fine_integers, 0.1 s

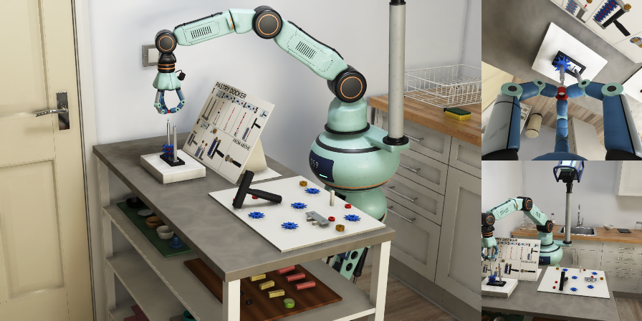R 595 -214 1067, 0 0 -100, 0 100 0, 15, tips 0 -15 131, 13 8 130, -13 8 130. Base. Camera 1498 1942 1717, -46 -82 -33, -88 48 1
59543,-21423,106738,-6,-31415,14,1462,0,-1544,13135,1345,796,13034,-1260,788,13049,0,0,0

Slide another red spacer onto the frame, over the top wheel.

59496,-21391,106342,-9,-31417,18,4,0,-1110,12894,790,461,12673,-786,461,12782,0,0,0
